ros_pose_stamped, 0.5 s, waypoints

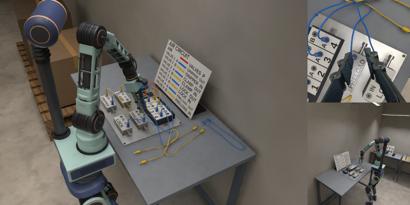R 364 146 159, 19 -25 -95, -77 -64 1, 29. Base. Camera -199 -984 1161, 39 69 -61, 88 -48 1
pose: {position: {x: 0.3641, y: 0.1457, z: 0.1589}, orientation: {x: 0.894, y: -0.420, z: 0.139, w: 0.073}}
gripper: {position: 0.0287}
base: {forward: 0.0000, left: 0.0000, turn_left: 0.000}

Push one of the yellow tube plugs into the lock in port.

pose: {position: {x: 0.3845, y: 0.0584, z: 0.1533}, orientation: {x: 0.968, y: -0.245, z: -0.044, w: -0.006}}
gripper: {position: 0.0300}
